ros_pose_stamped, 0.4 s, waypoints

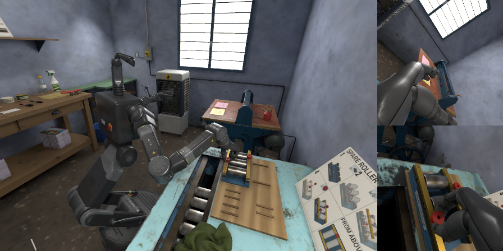R 298 -604 91, -1 0 -100, 95 -30 -1, 20, tips 15 30 124, 23 66 125, 5 64 124, -10 42 57, -22 42 51. L 520 144 260, 65 -75 10, -76 -65 4, 96, tips 15 12 123, 21 -106 124, 4 -106 125, -13 -107 122, -28 -104 102. Base. Camera -423 -1007 651, 65 63 -42, 71 -71 3
right_pose: {position: {x: 0.2980, y: -0.6041, z: 0.0909}, orientation: {x: -0.806, y: -0.592, z: 0.002, w: 0.004}}
right_gripper: {position: 0.0198}
right_thumb: {thumb_x: 0.0148, thumb_y: 0.0303, thumb_z: 0.1239}
right_index: {index_x: 0.0233, index_y: 0.0665, index_z: 0.1249}
right_middle: {middle_x: 0.0054, middle_y: 0.0636, middle_z: 0.1243}
right_ring: {ring_x: -0.0102, ring_y: 0.0416, ring_z: 0.0570}
right_little: {little_x: -0.0217, little_y: 0.0416, little_z: 0.0515}
left_pose: {position: {x: 0.5203, y: 0.1436, z: 0.2599}, orientation: {x: 0.616, y: -0.266, z: 0.668, w: 0.322}}
left_gripper: {position: 0.0960}
left_thumb: {thumb_x: 0.0150, thumb_y: 0.0120, thumb_z: 0.1231}
left_index: {index_x: 0.0211, index_y: -0.1057, index_z: 0.1242}
left_middle: {middle_x: 0.0040, middle_y: -0.1062, middle_z: 0.1253}
left_ring: {ring_x: -0.0126, ring_y: -0.1069, ring_z: 0.1215}
left_little: {little_x: -0.0281, little_y: -0.1044, little_z: 0.1022}
base: {forward: 0.0000, left: 0.0000, turn_left: 0.000}

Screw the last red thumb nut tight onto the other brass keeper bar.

right_pose: {position: {x: 0.2982, y: -0.6044, z: 0.0910}, orientation: {x: -0.977, y: -0.215, z: 0.003, w: 0.002}}
right_gripper: {position: 0.0048}
right_thumb: {thumb_x: 0.0183, thumb_y: 0.0616, thumb_z: 0.1107}
right_index: {index_x: 0.0211, index_y: 0.0498, index_z: 0.1191}
right_middle: {middle_x: 0.0052, middle_y: 0.0507, middle_z: 0.1185}
right_ring: {ring_x: -0.0106, ring_y: 0.0419, ring_z: 0.0567}
right_little: {little_x: -0.0211, little_y: 0.0409, little_z: 0.0518}
left_pose: {position: {x: 0.5204, y: 0.1432, z: 0.2598}, orientation: {x: 0.616, y: -0.266, z: 0.668, w: 0.322}}
base: {forward: 0.0002, left: -0.0002, turn_left: 0.000}
